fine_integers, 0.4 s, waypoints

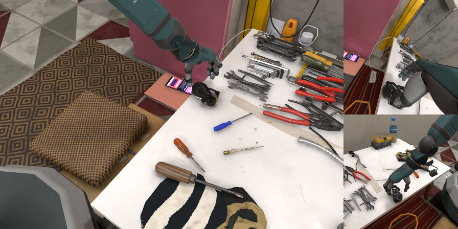R 670 -241 467, 1 -1 -100, 92 -39 1, 58, tips 15 11 125, 21 83 125, 4 83 125. Camera 80 -556 1086, 53 37 -76, 58 -82 0
66961,-24059,46729,26066,17319,109,5760,1488,1068,12458,2106,8311,12528,401,8345,12528

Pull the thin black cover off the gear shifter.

66982,-24037,43598,26039,17266,242,5759,1503,1025,12459,2103,8355,12528,399,8311,12525
